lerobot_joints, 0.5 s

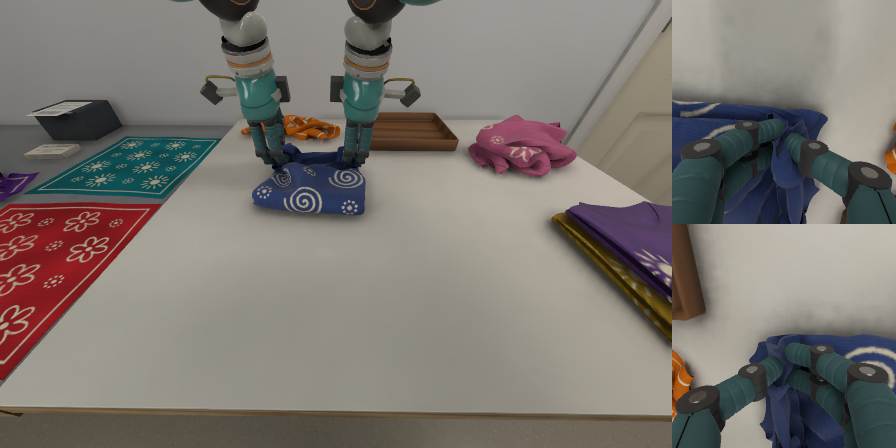R joints 88 25 -87 60 -103 61 58, 615 -32 849, 31 5 -95, -95 0 -31, 1, tips 0 -9 144, 12 9 145, -12 9 145. L joints 86 35 -85 66 -100 62 50, 611 105 848, 27 -4 -96, 96 -5 27, 0, tips 0 8 143, 12 -8 145, -12 -9 145. Torso joints 486. Base. Head 0 42. Camera 192 0 1049, 74 0 -67, 0 -100 0
{"right_j1.pos": 88.2, "right_j2.pos": 25.1, "right_j3.pos": -86.6, "right_j4.pos": 60.2, "right_j5.pos": -102.5, "right_j6.pos": 61.0, "right_j7.pos": 57.9, "right_grip.pos": 1, "right_thumb_x.pos": 0.0, "right_thumb_y.pos": -9.3, "right_thumb_z.pos": 143.8, "right_index_x.pos": 11.5, "right_index_y.pos": 8.9, "right_index_z.pos": 145.1, "right_middle_x.pos": -11.5, "right_middle_y.pos": 9.1, "right_middle_z.pos": 145.3, "left_j1.pos": 85.6, "left_j2.pos": 34.8, "left_j3.pos": -85.3, "left_j4.pos": 66.2, "left_j5.pos": -100.3, "left_j6.pos": 62.0, "left_j7.pos": 50.0, "left_grip.pos": 0, "left_thumb_x.pos": 0.0, "left_thumb_y.pos": 7.5, "left_thumb_z.pos": 142.6, "left_index_x.pos": 11.5, "left_index_y.pos": -8.1, "left_index_z.pos": 145.1, "left_middle_x.pos": -11.5, "left_middle_y.pos": -8.5, "left_middle_z.pos": 144.8, "t1.pos": 485.9, "forward.pos": 0.0, "left.pos": 0.0, "turn_left.pos": 0.0, "pan.pos": -0.1, "tilt.pos": 42.0}

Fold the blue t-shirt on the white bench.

{"right_j1.pos": 88.4, "right_j2.pos": 26.0, "right_j3.pos": -87.2, "right_j4.pos": 62.5, "right_j5.pos": -104.7, "right_j6.pos": 60.0, "right_j7.pos": 60.6, "right_grip.pos": 19, "right_thumb_x.pos": 0.0, "right_thumb_y.pos": -21.3, "right_thumb_z.pos": 145.5, "right_index_x.pos": 11.5, "right_index_y.pos": 19.9, "right_index_z.pos": 146.7, "right_middle_x.pos": -11.5, "right_middle_y.pos": 20.3, "right_middle_z.pos": 146.6, "left_j1.pos": 85.8, "left_j2.pos": 35.4, "left_j3.pos": -85.7, "left_j4.pos": 67.7, "left_j5.pos": -101.9, "left_j6.pos": 61.1, "left_j7.pos": 51.6, "left_grip.pos": 19, "left_thumb_x.pos": 0.0, "left_thumb_y.pos": 20.5, "left_thumb_z.pos": 145.7, "left_index_x.pos": 11.5, "left_index_y.pos": -20.5, "left_index_z.pos": 146.9, "left_middle_x.pos": -11.5, "left_middle_y.pos": -20.2, "left_middle_z.pos": 146.4, "t1.pos": 485.9, "forward.pos": 0.0, "left.pos": -0.2, "turn_left.pos": 0.0, "pan.pos": -0.2, "tilt.pos": 42.0}
